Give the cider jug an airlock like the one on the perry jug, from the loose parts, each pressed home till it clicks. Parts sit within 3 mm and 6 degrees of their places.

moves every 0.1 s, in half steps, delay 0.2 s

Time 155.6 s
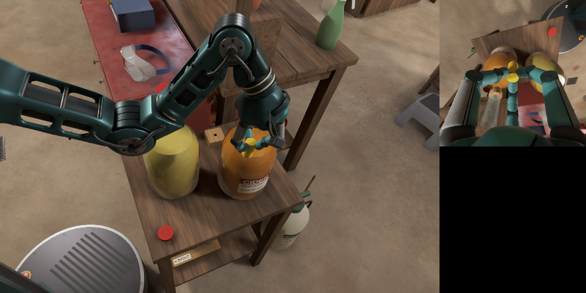C553 R529622347499600503406498534015t500483650i514508650m487508650e470611344

R518420568498518496500
R513440581498520496500
R509464583498518496500
R508484576498516496500
R509498559500512496500
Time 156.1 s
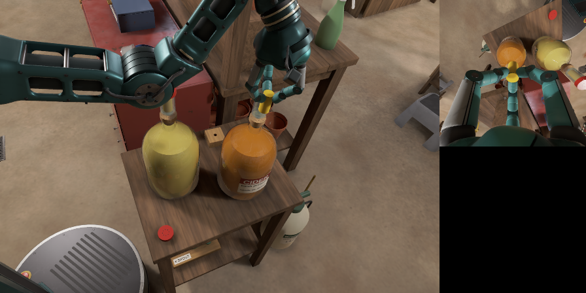C553 R534602363501600501413501549015t500483650i514508650m487508650e474591358

R505504542500508498500
R503504526
hold
hold
hold
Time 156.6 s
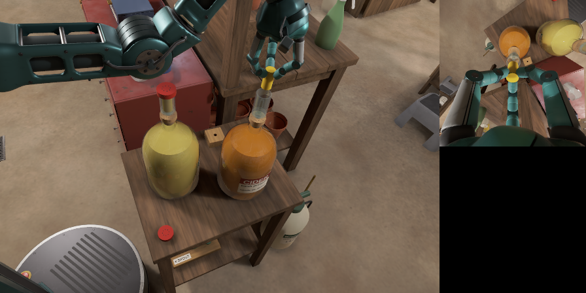C553 R535602375503600500417503556015t500483650i514508650m487508650e472586364

R498512500
R498524500
R500526500
R500518500m531483475
R500514500
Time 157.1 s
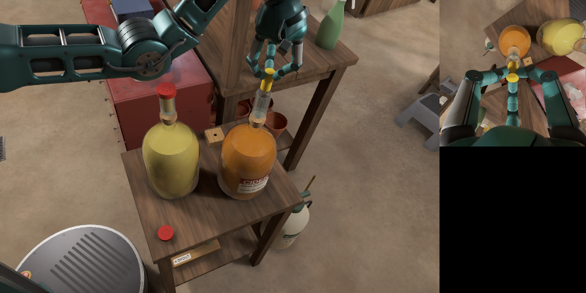C553 R535605375503600500417503555015t500483650i514508650m487508650e472589364

R500514500
R500514500
R500516500
R500520500
R500520500
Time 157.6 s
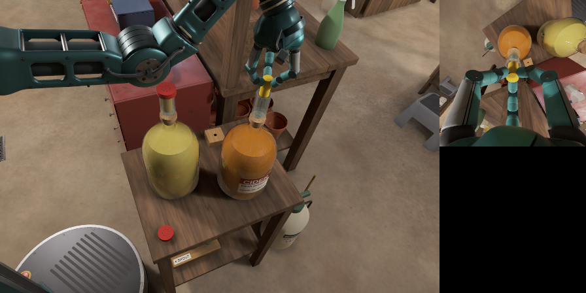C553 R535608375503600500417503555015t500483650i514508650m487508650e471592364

R498520500
R498516500
R500514500
R500510500t500519489i476486483m524487483
R500506500t500507497i491495496m509495496
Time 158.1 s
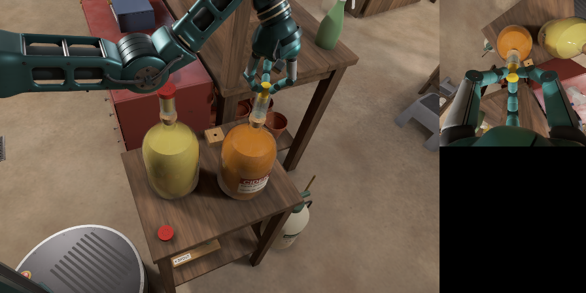C553 R535613375503600500417503555015t500483650i514508650m487508650e470596363

R500502500t500499500i500500501m500500501
Rt500499500i501500500m499500500
Rt500499499i501501499m499501499
Rt500498500i501501499m499501499
Ri501501499m498501499
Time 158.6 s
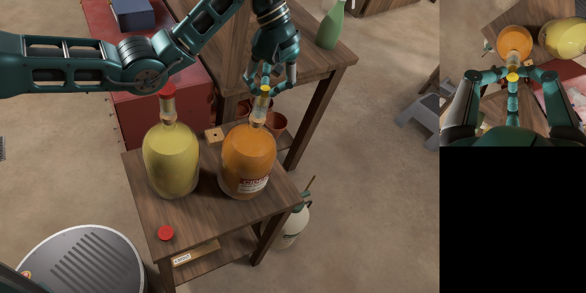C553 R535615375503600500417503555020t500481651i516509651m485509651e470596363

hold
Rt500499500i501501500m498501500
Rt500497501i503502502m497502502
Rt500496501i504502502m496502502
Ri504502502
